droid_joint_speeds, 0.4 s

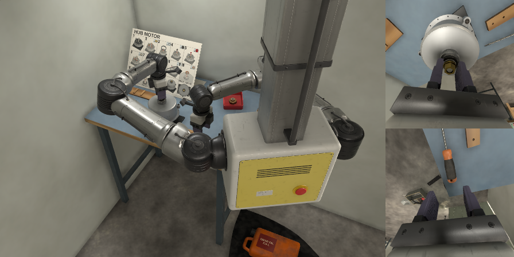R joints 91 -12 -93 95 91 -87 -126, 333 194 948, 0 0 -100, 80 -60 0, 52. L joints 108 53 -115 90 101 -80 138, 567 361 969, 0 0 -100, -97 -24 0, 27. Torso joints 274. Base. Camera -666 279 1922, 72 -3 -69, -9 -100 -4

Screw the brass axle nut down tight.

[0.00, 0.00, 0.00, 0.00, 0.00, 0.00, 0.00, 0.45, 0.00, 0.00, 0.00, 0.00, 0.00, 0.00, 0.02, 1.00, 0.000, 0.000, 0.000, 0.000]
